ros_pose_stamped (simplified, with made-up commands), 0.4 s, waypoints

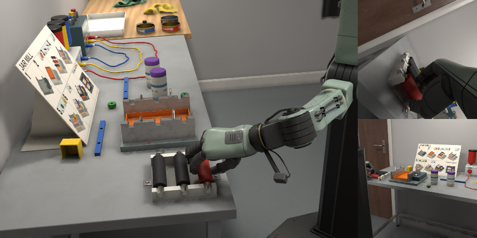R 521 -143 34, -12 -59 -80, 71 -61 35, 26, tips 20 36 147, 30 82 150, 8 80 149, -13 48 76. Base. Camera 1210 492 646, -62 -65 -45, -70 71 -5
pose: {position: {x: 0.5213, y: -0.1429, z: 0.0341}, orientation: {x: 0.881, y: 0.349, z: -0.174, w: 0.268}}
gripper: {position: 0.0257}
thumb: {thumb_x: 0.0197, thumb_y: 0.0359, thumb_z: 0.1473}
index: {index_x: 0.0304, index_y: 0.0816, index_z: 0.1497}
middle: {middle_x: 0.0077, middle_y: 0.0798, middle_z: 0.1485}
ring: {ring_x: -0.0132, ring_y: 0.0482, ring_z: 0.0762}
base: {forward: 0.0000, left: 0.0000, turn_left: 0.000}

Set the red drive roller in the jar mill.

pose: {position: {x: 0.5213, y: -0.1427, z: 0.0361}, orientation: {x: 0.881, y: 0.349, z: -0.173, w: 0.268}}
gripper: {position: 0.0107}
thumb: {thumb_x: 0.0257, thumb_y: 0.0829, thumb_z: 0.1233}
index: {index_x: 0.0274, index_y: 0.0526, index_z: 0.1387}
middle: {middle_x: 0.0067, middle_y: 0.0548, middle_z: 0.1375}
ring: {ring_x: -0.0132, ring_y: 0.0493, ring_z: 0.0708}
